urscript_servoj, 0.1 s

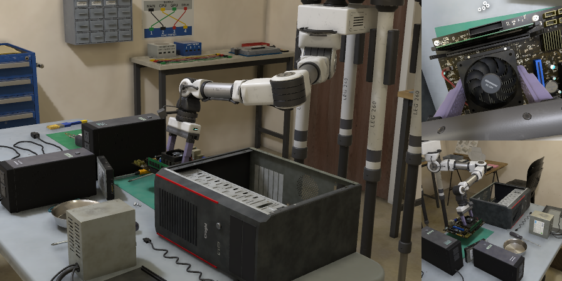R joints -31 87 100 120 113 82 -89, 664 -202 125, 26 -1 -96, -4 -100 0, 73. Torso joints 675. Base. Camera 1837 1256 731, -64 -71 -28, -75 67 1
servoj([-0.5493, 1.5180, 1.7434, 2.0934, 1.9734, 1.4347, -1.5548])
rq_move(85)
set_torso([0.675])
set_base([0.000, 0.000, 0.0000])

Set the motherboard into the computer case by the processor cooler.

servoj([-0.5873, 1.5791, 1.6470, 2.1312, 1.8719, 1.4801, -1.5290])
rq_move(108)
